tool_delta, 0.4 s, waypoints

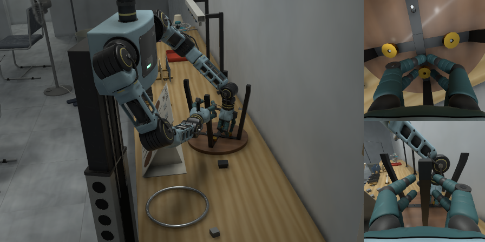R 69 775 1641, 36 0 93, 93 0 -36, 32, tips 19 -24 131, 19 24 131, -19 24 131, -19 -24 131. L 161 978 1767, -8 100 5, 51 0 86, 0, tips 19 11 127, 19 -4 125, -19 -18 129, -19 19 130. Base. Camera 1025, -2 46 89, 100 5 0

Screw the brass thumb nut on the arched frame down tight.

R500500500500500500486t500508500i500492500m500492500r500508500 L494514499491500598511t500506502i500490504m500504499r500495499 B500500500
